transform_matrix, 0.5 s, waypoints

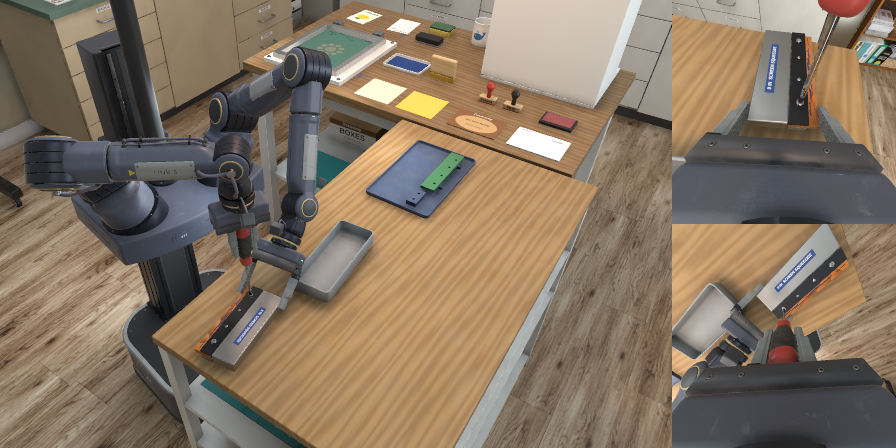R 491 -102 179, 0 -1 -100, -33 -94 1, 29. L 504 -81 23, 26 -78 -58, -95 -31 0, 96. Camera 1221 -571 996, -53 53 -66, 71 71 1
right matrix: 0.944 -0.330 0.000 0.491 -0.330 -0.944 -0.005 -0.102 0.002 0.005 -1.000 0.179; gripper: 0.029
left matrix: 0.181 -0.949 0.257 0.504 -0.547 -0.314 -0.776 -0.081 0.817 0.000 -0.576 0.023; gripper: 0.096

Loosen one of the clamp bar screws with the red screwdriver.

right matrix: 0.973 -0.230 0.000 0.490 -0.230 -0.973 -0.005 -0.103 0.001 0.005 -1.000 0.179; gripper: 0.000
left matrix: 0.181 -0.950 0.255 0.504 -0.548 -0.313 -0.776 -0.081 0.817 0.000 -0.577 0.024; gripper: 0.087
